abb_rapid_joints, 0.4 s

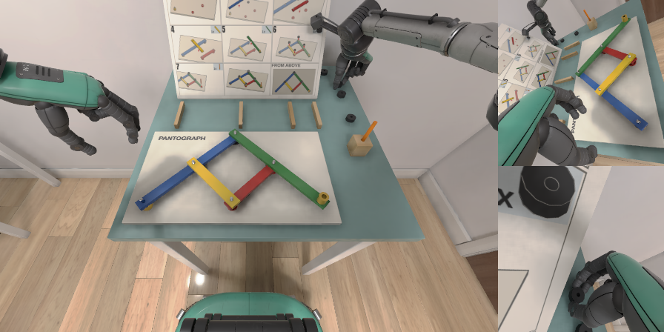R joints 109 22 -115 45 73 -61 73, 769 -283 17, 1 0 -100, 77 -64 0, 19, tips 15 29 125, 24 63 125, 6 63 125, -10 41 66, -21 39 60. L joints 93 90 -66 128 111 -64 -24, 421 235 131, 0 0 -100, -49 87 0, 50, tips 15 -14 124, 24 -80 125, 6 -80 126, -10 -40 66, -21 -39 60. Torso joints 143. Base. Head 0 40. Camera 194 0 387, 57 0 -82, 0 -100 0
T_ROB_R: MoveAbsJ [109.3,22.5,-114.7,44.8,73.5,-60.6,72.7], vmax, fine, tool0;
T_ROB_R: g_MoveTo 19.1;
T_ROB_R: Set_thumb [15.3,28.6,124.7];
T_ROB_R: Set_index [23.7,62.7,125.4];
T_ROB_R: Set_middle [6.1,62.6,125.5];
T_ROB_R: Set_ring [-9.7,40.7,65.9];
T_ROB_R: Set_little [-21.1,38.9,59.6];
T_ROB_L: MoveAbsJ [92.6,90.1,-66.5,128.4,111.3,-64.5,-24.1], vmax, fine, tool0;
T_ROB_L: g_MoveTo 50.4;
T_ROB_L: Set_thumb [14.8,-14.2,124.3];
T_ROB_L: Set_index [23.9,-79.6,125.3];
T_ROB_L: Set_middle [6.0,-79.5,125.6];
T_ROB_L: Set_ring [-9.5,-40.3,65.9];
T_ROB_L: Set_little [-20.9,-38.9,59.5];
Set_torso [143.4];
Set_base [0.0,0.0,0.0];
Set_head [0.0,40.4];

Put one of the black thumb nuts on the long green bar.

T_ROB_R: MoveAbsJ [109.9,22.6,-114.7,45.3,73.2,-61.3,72.6], vmax, fine, tool0;
T_ROB_R: g_MoveTo 1.8;
T_ROB_R: Set_thumb [17.4,51.0,116.4];
T_ROB_R: Set_index [22.1,52.0,122.1];
T_ROB_R: Set_middle [5.8,52.2,121.0];
T_ROB_R: Set_ring [-9.7,40.7,60.9];
T_ROB_R: Set_little [-20.1,39.1,55.9];
T_ROB_L: g_MoveTo 50.2;
T_ROB_L: Set_thumb [14.5,-13.9,124.4];
T_ROB_L: Set_index [23.8,-79.6,125.3];
T_ROB_L: Set_middle [6.0,-79.6,125.5];
T_ROB_L: Set_ring [-9.5,-40.3,66.0];
T_ROB_L: Set_little [-20.7,-38.9,59.4];
Set_base [0.0,0.1,0.0];
